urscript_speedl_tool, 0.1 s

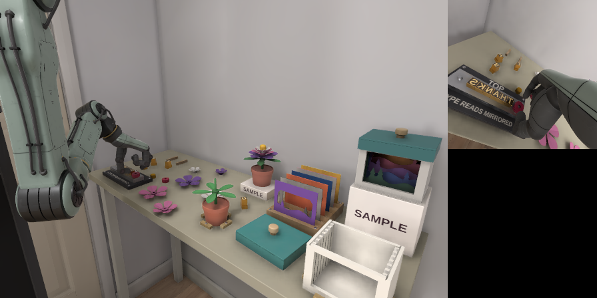R -328 370 904, 0 100 -1, 77 1 64, 20, tips 20 29 129, 23 83 130, 8 52 83, -13 51 72. Base. Camera 419, 0 30 95, 100 1 0

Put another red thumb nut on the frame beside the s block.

speedl(in_tool([-0.041, 0.041, -0.086, 0.03, -0.03, -0.04]), a=5)
rq_move(206)
set_thumb([0.000, 0.000, 0.000])
set_index([0.000, 0.000, 0.000])
set_middle([0.000, 0.006, 0.014])
set_ring([0.000, -0.009, 0.017])
set_base([0.000, 0.000, 0.00])
